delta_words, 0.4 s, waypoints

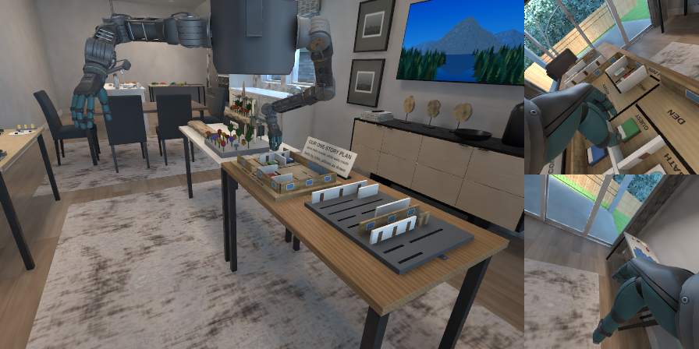R -500 160 830, 0 100 0, 1 0 -100, 96, tips 15 -12 123, 21 106 124, 4 106 125, -13 107 122. L 69 426 1485, -1 100 1, -39 -1 92, 34, tips 15 -23 124, 24 -71 125, 6 -71 125, -10 -40 66. Base. Camera 1366, 1 37 93, 100 -2 0

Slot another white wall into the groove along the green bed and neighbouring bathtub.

R right 0 L right 94 up 1 near 119 tipnear 1 ccw 1t500500500i500500500m500499500r500500500 B500500500
